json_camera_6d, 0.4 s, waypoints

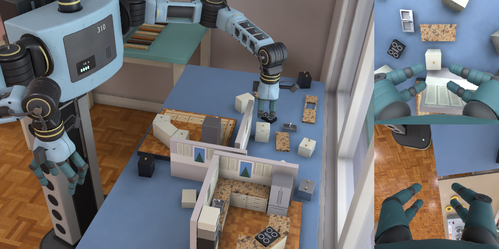R -285 127 962, 1 81 59, 92 23 -32, 56, tips 19 -36 131, 19 36 131, -19 36 131, -19 -36 131. L 257 -30 1387, 1 81 59, -17 58 -80, 36, tips 19 26 111, 19 -26 111, -19 -26 111, -19 26 111. Base. Camera 894, 0 -81 -59
{"right": {"position": [-0.285, 0.127, 0.962], "rotation": [0.396, -0.543, 0.741, 0.918, 0.229, -0.323], "gripper": 0.056, "thumb": [0.019, -0.036, 0.131], "index": [0.019, 0.036, 0.131], "middle": [-0.019, 0.036, 0.131], "ring": [-0.019, -0.036, 0.131]}, "left": {"position": [0.257, -0.030, 1.387], "rotation": [0.986, 0.093, -0.139, -0.167, 0.580, -0.797], "gripper": 0.036, "thumb": [0.019, 0.026, 0.111], "index": [0.019, -0.026, 0.111], "middle": [-0.019, -0.026, 0.111], "ring": [-0.019, 0.026, 0.111]}, "base": [0.000, 0.000, 0.000]}

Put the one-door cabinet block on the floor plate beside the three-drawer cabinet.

{"right": {"position": [-0.285, 0.128, 0.961], "rotation": [0.396, -0.544, 0.740, 0.918, 0.227, -0.325], "gripper": 0.056, "thumb": [0.019, -0.036, 0.131], "index": [0.019, 0.035, 0.130], "middle": [-0.019, 0.036, 0.131], "ring": [-0.019, -0.038, 0.131]}, "left": {"position": [0.258, 0.012, 1.427], "rotation": [0.986, 0.092, -0.139, -0.166, 0.582, -0.796], "gripper": 0.036, "thumb": [0.019, 0.026, 0.111], "index": [0.019, -0.027, 0.110], "middle": [-0.019, -0.026, 0.110], "ring": [-0.019, 0.026, 0.110]}, "base": [0.000, 0.000, 0.000]}
